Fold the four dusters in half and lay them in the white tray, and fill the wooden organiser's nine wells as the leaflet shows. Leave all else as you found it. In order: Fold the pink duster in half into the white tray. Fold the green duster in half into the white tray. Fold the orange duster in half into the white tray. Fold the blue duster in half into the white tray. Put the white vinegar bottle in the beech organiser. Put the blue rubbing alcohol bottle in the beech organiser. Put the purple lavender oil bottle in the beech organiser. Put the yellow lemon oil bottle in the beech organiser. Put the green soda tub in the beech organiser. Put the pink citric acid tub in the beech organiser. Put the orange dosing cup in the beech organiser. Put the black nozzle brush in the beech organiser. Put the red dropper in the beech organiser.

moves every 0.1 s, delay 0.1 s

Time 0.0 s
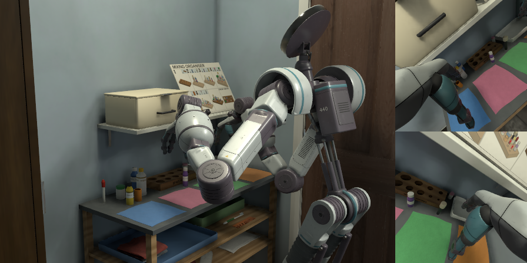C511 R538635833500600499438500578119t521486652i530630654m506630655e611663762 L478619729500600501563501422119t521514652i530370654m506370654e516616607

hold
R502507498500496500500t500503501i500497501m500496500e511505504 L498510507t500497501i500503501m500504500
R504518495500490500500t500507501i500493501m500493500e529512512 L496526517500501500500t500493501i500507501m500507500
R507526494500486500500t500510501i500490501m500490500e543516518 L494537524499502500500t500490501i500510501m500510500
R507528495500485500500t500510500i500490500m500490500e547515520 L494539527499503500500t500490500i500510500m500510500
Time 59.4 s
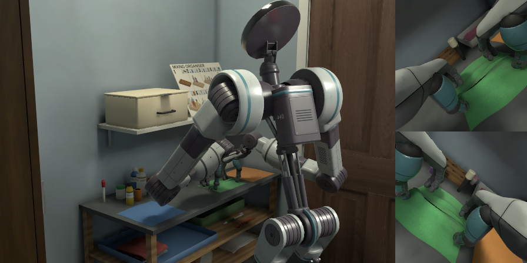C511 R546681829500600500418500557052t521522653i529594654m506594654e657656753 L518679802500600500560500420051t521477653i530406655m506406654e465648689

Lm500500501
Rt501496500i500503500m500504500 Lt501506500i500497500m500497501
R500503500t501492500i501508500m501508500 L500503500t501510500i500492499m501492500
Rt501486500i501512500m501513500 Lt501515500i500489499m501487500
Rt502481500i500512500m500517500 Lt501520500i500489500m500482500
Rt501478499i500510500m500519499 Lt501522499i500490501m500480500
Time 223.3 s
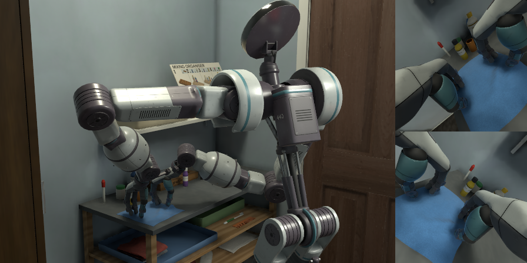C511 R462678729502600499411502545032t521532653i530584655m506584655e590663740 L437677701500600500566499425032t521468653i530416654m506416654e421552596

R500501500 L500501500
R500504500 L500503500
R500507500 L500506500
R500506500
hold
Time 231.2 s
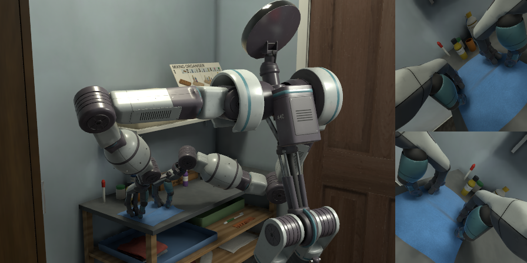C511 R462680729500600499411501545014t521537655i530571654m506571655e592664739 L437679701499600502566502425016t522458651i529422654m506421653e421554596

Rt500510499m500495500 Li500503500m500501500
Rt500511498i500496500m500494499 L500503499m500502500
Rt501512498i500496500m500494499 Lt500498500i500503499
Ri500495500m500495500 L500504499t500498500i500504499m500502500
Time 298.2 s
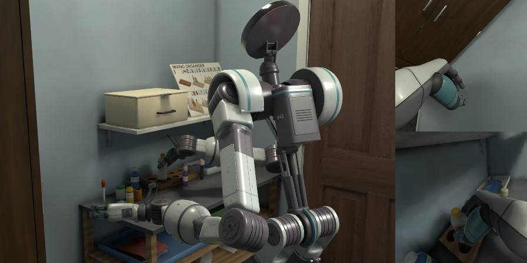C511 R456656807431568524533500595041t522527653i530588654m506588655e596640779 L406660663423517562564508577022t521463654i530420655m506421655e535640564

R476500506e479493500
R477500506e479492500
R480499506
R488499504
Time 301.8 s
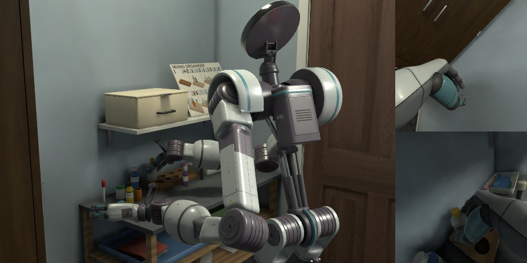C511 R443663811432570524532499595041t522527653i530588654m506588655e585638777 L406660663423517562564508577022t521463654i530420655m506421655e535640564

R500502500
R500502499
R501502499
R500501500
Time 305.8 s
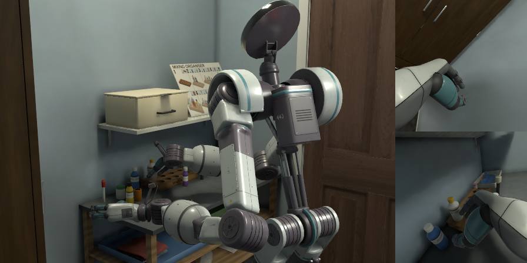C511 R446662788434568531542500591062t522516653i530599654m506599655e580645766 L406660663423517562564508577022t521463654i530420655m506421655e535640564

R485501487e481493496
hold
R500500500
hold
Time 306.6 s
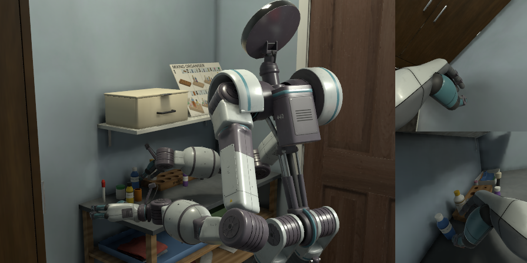C511 R438664783435568533545500589062t522516653i530599654m506599655e571641763 L406660663423517562564508577022t521463654i530420655m506421655e535640564

R475506512e478475511
R475504511e477475509
R478504511e479477507
R486502507e487485504
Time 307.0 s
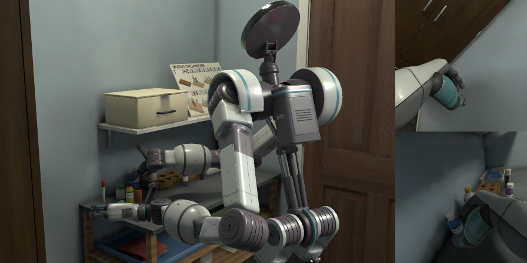C511 R427666789435568534546500589062t522516653i530599654m506599655e561631768 L406660663423517562564508577022t521463654i530420655m506421655e535640564

hold
hold
hold
Rt500503500i500498500m500498500
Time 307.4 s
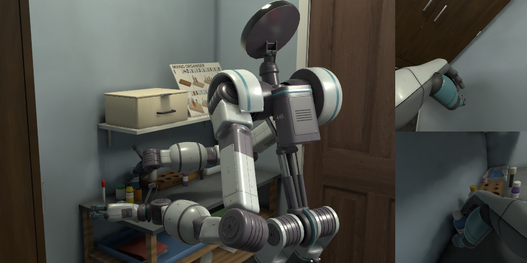C511 R423667790435568533545500589062t522516653i530599654m506599655e557627769 L406660663423517562564508577022t521463654i530420655m506421655e535640564

Rt500506500i500495500m500495500
Rm500495500
Rt500504500i500495500m500495500
Rt500504500i500495500m500495500
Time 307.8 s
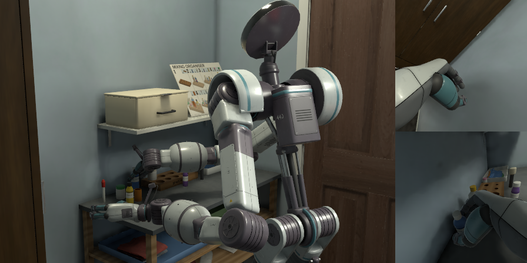C511 R423667790435568533545500589053t522521653i530595654m506595655e557627769 L406660663423517562564508577022t521463654i530420655m506421655e535640564

Ri500495500m500495500
Rt499503500i500496500m500495500
Rt499503500i500496500m500495500
Rt500503500i500495500m500495500
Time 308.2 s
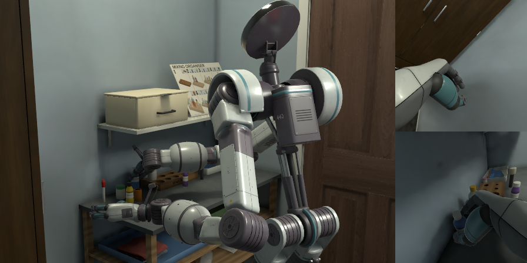C511 R423667790435568533545500589044t522525653i530589654m506589655e557627769 L406660663423517562564508577022t521463654i530420655m506421655e535640564

Rt500504500i500495500m500495500
Rt500504500i500495500m500495500
Rt500501500i500499500m500499500
Rt500505499i500497499m500499499
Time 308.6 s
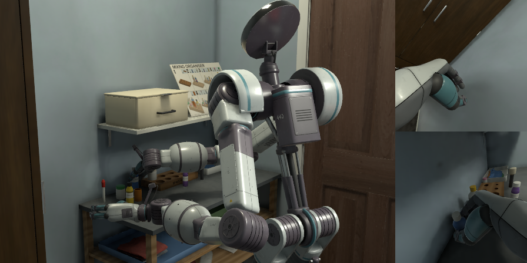C511 R423667790435568533545500589036t521527653i530584655m506583655e557627769 L406660663423517562564508577022t521463654i530420655m506421655e535640564

Rt501511498i500494498m500497498
Rt501514497i500492498m500496498
hold
Rt501514498i500491498m500495499
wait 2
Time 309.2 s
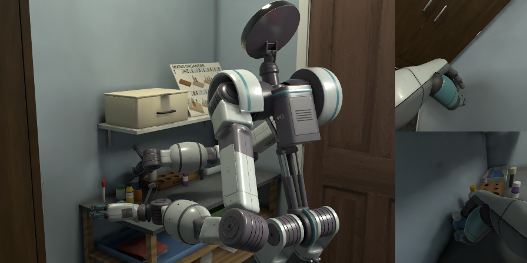C511 R423667790435568533545500589034t521529653i530584654m506583654e557627769 L406660663423517562564508577022t521463654i530420655m506421655e535640564

Rt501513497
hold
R500499500
R502496500e501496505
R503491499e501492509
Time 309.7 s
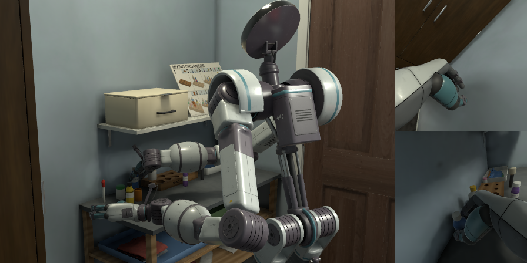C511 R423667790435568533545500589034t521529653i530583654m506583655e557627769 L406660663423517562564508577022t521463654i530420655m506421655e535640564

R504489499e502489511
R506489498e503490511
R511488495500499500500e509494512
R517488491500498500500e514500512
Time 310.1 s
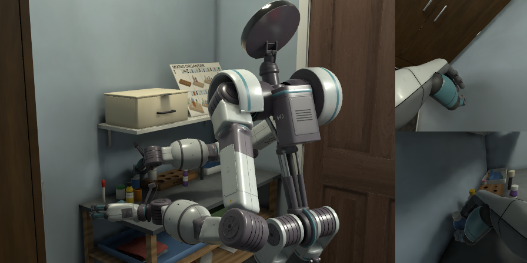C511 R425663790435568534545500589034t521529653i530583654m506583655e558623773 L406660663423517562564508577022t521463654i530420655m506421655e535640564

R520486490500498500500
R521487491499497500500e519508507
R523491498500495500500
R526496506500494500500
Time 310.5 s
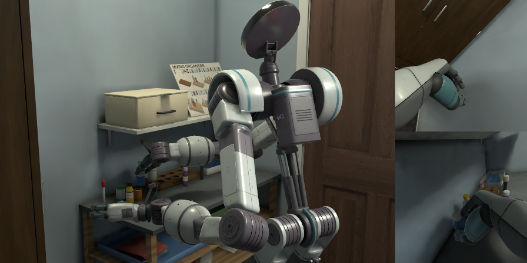C511 R433657786434568531542500591034t521529653i530583654m506583655e565625778 L406660663423517562564508576022t521463654i530420655m506421655e535640564

R528498511500493499500
R526497511500493500500e534498521
R516497507
R506499503
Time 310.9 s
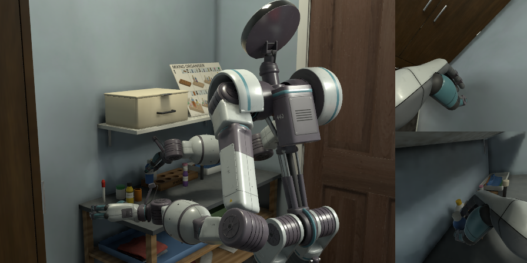C511 R444656789431568525534500594034t521529653i530583654m506583655e579626785 L406660663424517562564508576022t521463654i530420655m506421655e535640564

hold
hold
hold
hold
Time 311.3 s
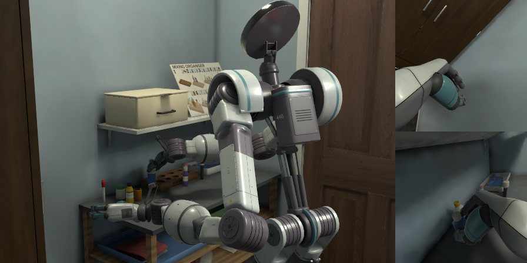C511 R445656789431568524533500595034t521529653i530583654m506583655e581626786 L405660663423517562564508577022t521463654i530420655m506421655e535640564

hold
hold
R500500500
hold
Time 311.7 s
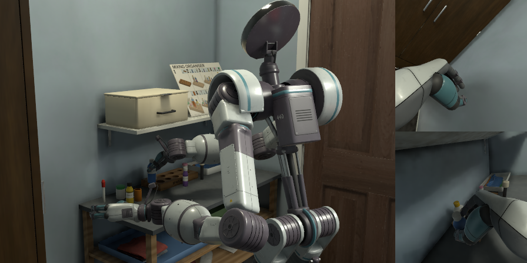C511 R445656790431568524533500595034t521529653i530583654m506583655e581626786 L406660663423517562564508577022t521463654i530420655m506421655e535640564

hold
Re502506496
Re504518486
R500500499e505527478
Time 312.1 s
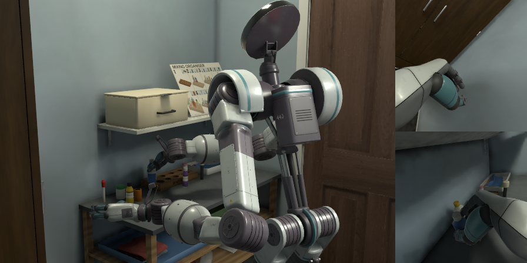C511 R446656790431568524533500595034t521529653i530583654m506583655e582626786 L406660663423517562564508577022t521463654i530420655m506421655e535640564

R500500499500500500500e505529475
Re504528473
Re503527472
Re502526470
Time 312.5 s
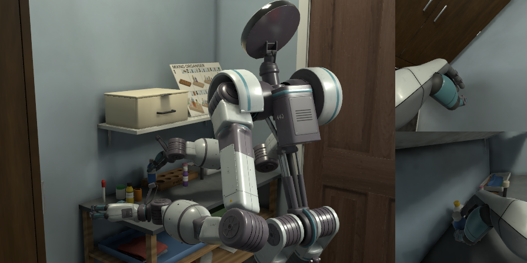C511 R445656789431569523532500595034t521529653i530583654m506583655e583638776 L406660663423517562564508577022t521463654i530420655m506421655e535640564

Re501526469
R501500500e500524468
Re499523466
Re498521465
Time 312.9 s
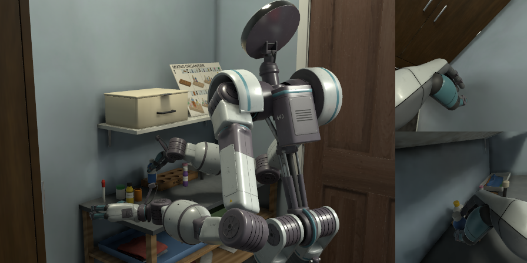C511 R446656790431569523532500595034t521529653i530583654m506583655e584648763 L406660663423517562564508577022t521463654i530420655m506421655e535640564

Re498514475
hold
R500500500
hold
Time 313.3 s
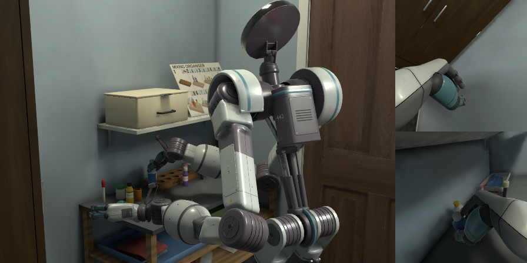C511 R446656790431568524532500595034t521529653i530583654m506583655e583654753 L406660663423517562564508577022t521463654i530420655m506421655e535640564

hold
hold
R511499512500496500500
R522499525500492500500
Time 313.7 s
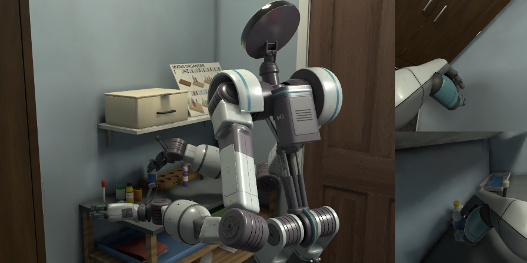C511 R446656790431568524532500595034t521529653i530583654m506583655e583654753 L406660663423517562564508577022t522463654i530420655m506421655e535640564

R528500532500490500500e541498526
R527499531500490500500e540495526
R521499531500491500500e534492524
R513499529500491500500e527490522
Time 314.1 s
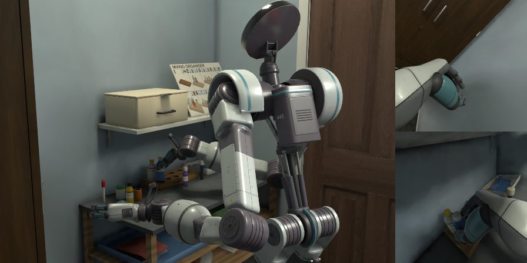C511 R456656802428568514519499598034t521529653i530583654m506583655e598653762 L406660663424517562564508576022t521463654i530420655m506421655e535640564

R510500529500492500500e523488522
R509499530500492500500
R503499526500494500500
R495501520500496500500
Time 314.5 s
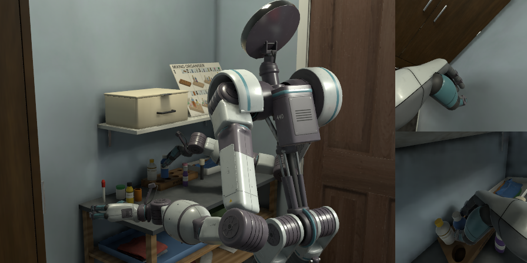C511 R460656814427569506507499600034t521529653i530583654m506583655e608649772 L405660663423517562564508576022t521463654i530420655m506421655e535640564

R490501517500498500500
R490500517500498500500e494492509
R491500518500498501500e494491510
R492500517500498501500
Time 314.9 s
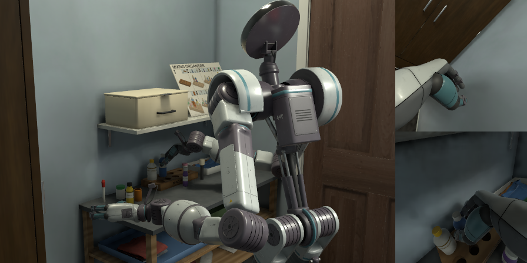C511 R456656821427568503503500600034t521529653i530583654m506583655e606645775 L405660663423517562564508577022t521463654i530420655m506421655e535640564

R495500510
hold
hold
R500500499
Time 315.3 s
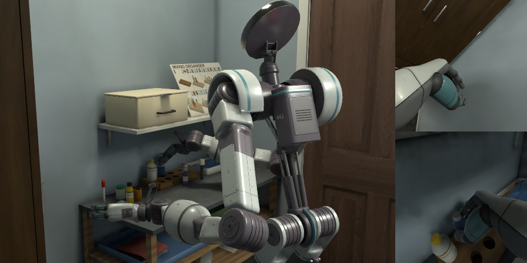C511 R454656825427568501502500600034t521529653i530583654m506583655e605643778 L406660663423517562564508577022t521463654i530420655m506421655e535640564

R500500500
hold
R500500500500500499500
R501499500500500498500
R501500500500500498500
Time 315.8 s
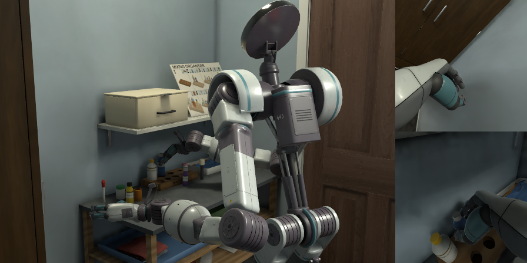C511 R454657825427568501502500600034t521529653i530583654m506583655e605643778 L406660663423517562564508577022t521463654i530420655m506421655e535640564

hold
R500502500
R500502500
R500502500
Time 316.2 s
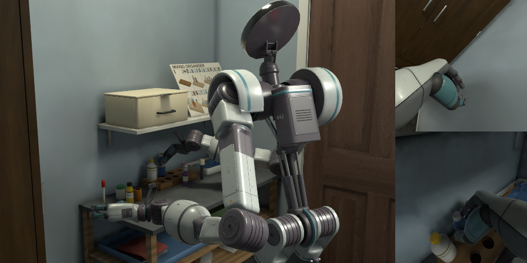C511 R455657825428570501502500600034t521529653i530583654m506583655e604643778 L406660663423517562564508577022t521463654i530420655m506421655e535640564

R500502500
R500501500
R500502500
hold
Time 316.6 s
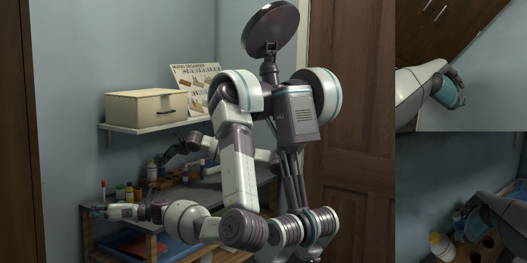C511 R455658825428570501502500600034t521529653i530583654m506583655e604643778 L406660663423517562564508577022t521463654i530420655m506421655e535640564

R500501500
R500501500
R500502500
R500502500
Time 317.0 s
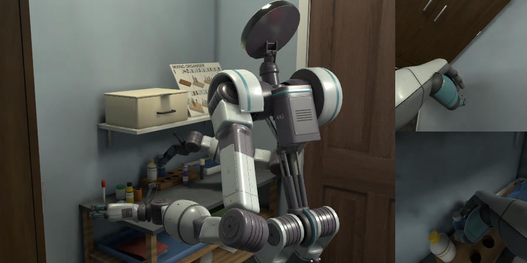C511 R455658825428570501502500600034t521529653i530583654m506583655e604643777 L406660663423517562564508577022t521463654i530420655m506421655e535640564

R500502500
R500503499
R500504499
R500505500
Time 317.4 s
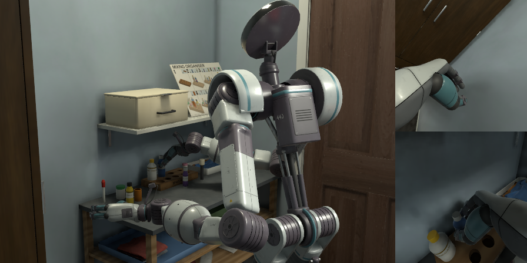C511 R455660825428570501502500600034t521529653i530583654m506583655e604644777 L406660663423517562564508577022t521463654i530420655m506421655e535640564

R501505501
R501505500
R500505500
R500505500e501499501
